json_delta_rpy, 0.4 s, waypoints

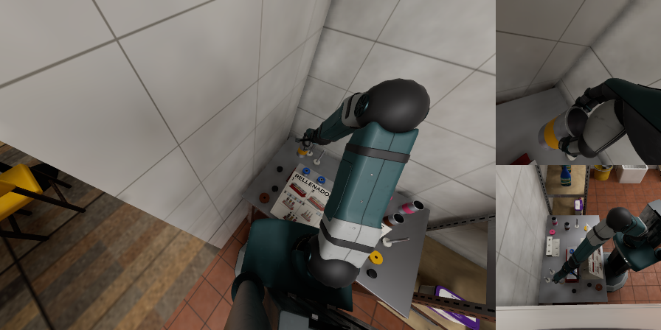R 606 19 225, 0 0 -100, 100 0 0, 45, tips 15 16 124, 25 76 125, 7 76 125. Base. Camera 6 189 931, 49 12 -86, 24 -97 0

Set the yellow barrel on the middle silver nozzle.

{"arm": {"position": {"x": -112.8, "y": -98.0, "z": 15.4}, "rotation": {"roll": 0.0, "pitch": 0.0, "yaw": -12.5}, "grip": 0.31, "thumb": {"thumb_x": 1.8, "thumb_y": 24.2, "thumb_z": -5.1}, "index": {"index_x": -1.6, "index_y": -12.2, "index_z": -2.1}, "middle": {"middle_x": -0.2, "middle_y": -12.2, "middle_z": -3.2}}, "base": {"forward": 0.1, "left": 0.0, "turn_left": 0.0}}
